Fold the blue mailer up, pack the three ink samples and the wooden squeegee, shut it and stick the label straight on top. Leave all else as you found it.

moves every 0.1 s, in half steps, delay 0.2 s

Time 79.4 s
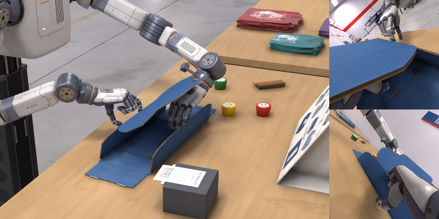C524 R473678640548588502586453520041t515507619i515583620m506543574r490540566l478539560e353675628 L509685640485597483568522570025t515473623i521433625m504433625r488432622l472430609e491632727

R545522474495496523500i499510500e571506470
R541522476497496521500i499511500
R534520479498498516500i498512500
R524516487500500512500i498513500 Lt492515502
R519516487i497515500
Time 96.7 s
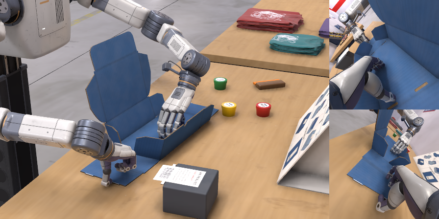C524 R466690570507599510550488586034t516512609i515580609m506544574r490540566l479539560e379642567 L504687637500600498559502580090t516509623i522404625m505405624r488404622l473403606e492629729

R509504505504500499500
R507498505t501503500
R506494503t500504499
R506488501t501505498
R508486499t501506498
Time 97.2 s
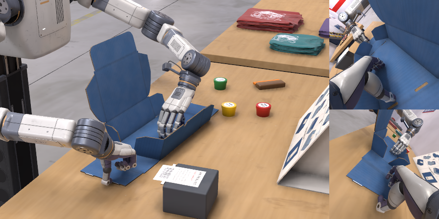C524 R466689570507599511550487586035t515511610i515580609m506544574r490540566l479539560e378642567 L504687637500600498559502580090t516509623i522404625m505405624r488404622l473403606e493629729

R508482501t501506497
R510468511499500504500
R511456523495500505500
R511468521
R508490513
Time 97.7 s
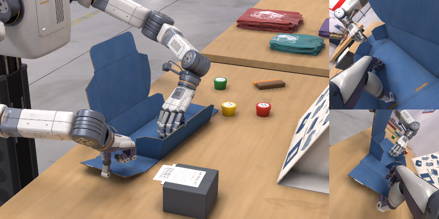C524 R467681571506599509550489586032t515515608i515580609m506544574r490540566l479539560e378640565 L504687637500600498559502580090t516509623i522404625m505405624r488404622l473403606e492629729

Rt501503499
hold
hold
R507506507504500499500t500501500i501495499
R508506513508500499500t500500501
R506502515
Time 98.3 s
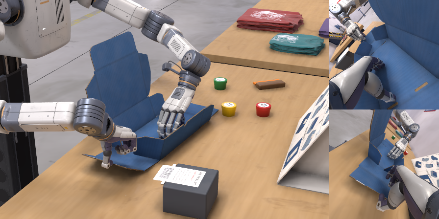C524 R467679573506599509550490586031t516515607i516579609m506544574r490540566l479539560e377639565 L504687637500600498559502580090t516509623i522404625m505405624r488404622l473403606e492629729

R504496518t501500500i501494500
R500490518
R500488518i501495500
R502488516i501495500
R502490516i501495500
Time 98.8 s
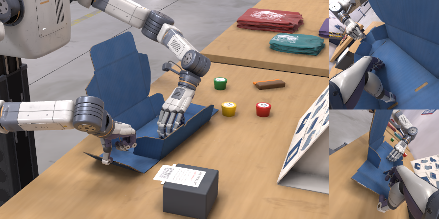C524 R466676577507599511550487586029t514513608i517570608m506544574r490540566l479539560e376639565 L504687637500600498559502580090t516509623i522404625m505405624r488404622l473403606e492629729

R500492516500500502500i500495500
R500494516498500502500i500495500
R504496514497500504500i500495500
R505498509495500505500i501495500
R507500507495500505500t502501500i501494499
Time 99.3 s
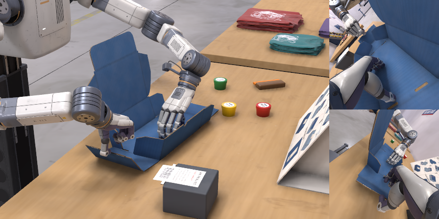C524 R464672581506599510550488586025t514513608i518563608m506544574r490540566l479539560e374638564 L504687637500600498559502580090t516509623i522404625m505405624r488404622l473403606e492629729

R509500505497500506500i500494499
R510500503497500506500i500495500
R510502503497500506500t501500500i500495500
R508504501497500508500i501495500
R508506501497500508500t500503500i500499499r500500499
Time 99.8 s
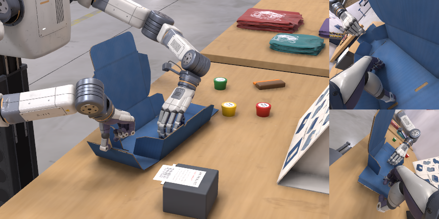C524 R465671582502600505550494586021t515513609i519555608m506544574r490540566l479539560e376637563 L504687637500600498559502580090t516509623i522404625m505405624r488404622l473403606e492629729

R510508503497500508500t501506500i501498498m500500498r500500497l500501498
R513512508493500511500t501510499i501496496m500500497l501500497
R519518522487502524500m500500497r500500497l501500497
R527526533478502535500t502510495i501493497m500500497r500500497l501500497
R532532540474504544500t502507496i501494499m500500497r500500497
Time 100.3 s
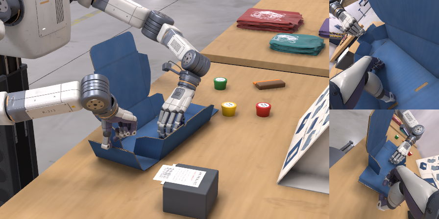C524 R465672583494600500551503586012t515520609i520550605m506544572r490540564l479539557e382637564 L504687637500600498559502580090t516509623i522404625m505405624r488404622l473403606e492629729

R532540540472504544500t501502499i500498501m500500497r500500497l500500498
R526530527480504529500t501502500i500499501m500500497r500501498l500501498
R518514512t500502500i500499500
R510488503t500504499i500498499m500501498r499501499l500501499
R510466501t500504499i500498499r499501499
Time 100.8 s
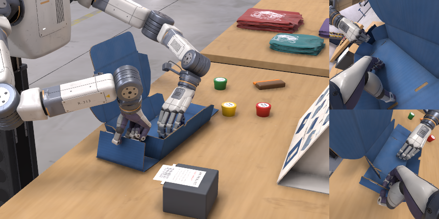C524 R469677592466592482548534581002t517527605i521544604m506544567r491541559l479540553e399638568 L504687637500600498559502580090t516509623i522404625m505405624r488404622l473403606e493629729

R515448508502500500500t501504499m500501498l500501499
R518446514504500499500t501502499r500501498l500501498
R525452523m500500498
R528462531t500499500i500499499r500501499
R531474536498500502500m500499500e537480505
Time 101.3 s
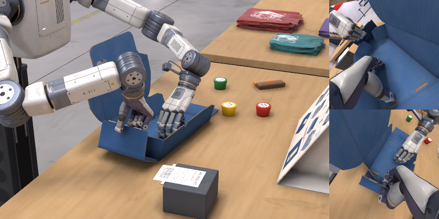C524 R471665595467593483548532581000t517530606i521545605m506545564r490542557l478542552e403635568 L504687637500600498559502580090t516509623i522404625m505405624r488404622l473403606e492629729

R531484534497500504500m500500501l500500501e534474501
R523496519t500501499i500498499e522480499
Rt500502498m500501500l501500500
Rt501503499i500502501m500500499r500501499l501500499
Rt500504501i498508503m500499510r500498509l501497508
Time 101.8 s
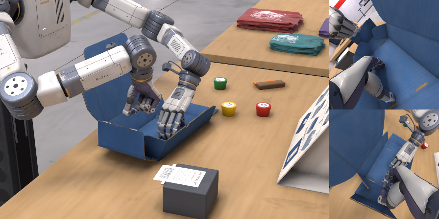C524 R476660602465592481548535581000t517529606i521543604m506545565r490542557l478542552e410630569 L504687637500600498559502580090t516509623i522404625m505405624r488404622l473403606e493629729

hold
Rt500504501i499505502
Rt500505500 L507506495500500502500
Rt500505500
Rt500505500 L505508495m499500501
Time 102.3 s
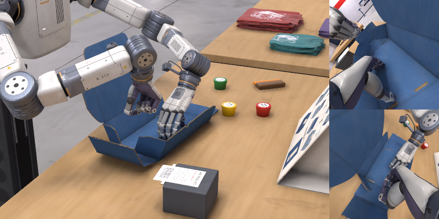C524 R475660602465592482548534581000t517534606i519551607m506543574r490540566l479539560e409631569 L504687637500600498559502580090t516509623i522404625m505405624r488404622l473403606e493629729

Rt500505500
Rt500505500
R500502500t500501499 L500508502500500500500t499497501
R498502502t500502498i500497498m500500498r500500498l500501498 L502508500
R491500495501500496500m500500497r500500497l501500497
